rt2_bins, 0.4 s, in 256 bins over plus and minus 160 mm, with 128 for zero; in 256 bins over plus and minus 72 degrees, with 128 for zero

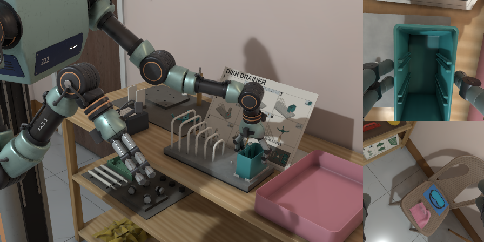R 505 -286 1111, 65 -9 -76, 41 -79 45, 126, tips 0 -75 146, 12 74 147, -12 74 147. L 652 281 871, 7 16 -98, 93 -38 0, 71, tips 0 45 146, 12 -43 147, -12 -43 147. Base. Camera 837 -999 1606, -29 85 -43, 94 33 1

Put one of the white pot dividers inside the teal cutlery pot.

0 128 128 128 128 128 128 0 128 128 128 128 128 128 128 128 128 127 126 144 128 128 128 108 128 128 128 128 129 128 128 128 128 128 128 128
